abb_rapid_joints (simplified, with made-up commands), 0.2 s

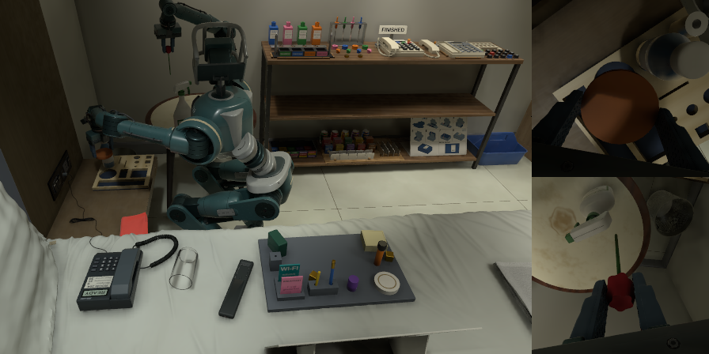R joints 155 44 -112 91 118 -115 89, 382 -286 943, 20 -21 -96, 75 67 1, 27. L joints 98 7 -116 57 108 -67 21, 601 43 546, 12 -6 -99, -43 -90 0, 78. Torso joints 17. Base. Camera -461 1380 1547, 17 -79 -59, -97 -23 4
T_ROB_R: MoveAbsJ [155.4,44.3,-111.8,91.2,118.2,-115.3,88.9], v10, fine, tool0;
T_ROB_R: g_MoveTo 26.8;
T_ROB_L: MoveAbsJ [98.0,6.8,-115.6,56.8,108.1,-67.2,21.0], v10, fine, tool0;
T_ROB_L: g_MoveTo 77.9;
Set_torso [17.0];
Set_base [0.0,0.0,0.0];

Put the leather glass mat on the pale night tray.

T_ROB_R: g_MoveTo 26.1;
T_ROB_L: MoveAbsJ [98.0,6.9,-115.6,56.9,108.0,-67.1,21.1], v10, fine, tool0;
T_ROB_L: g_MoveTo 75.0;
Set_base [-0.1,0.0,0.0];
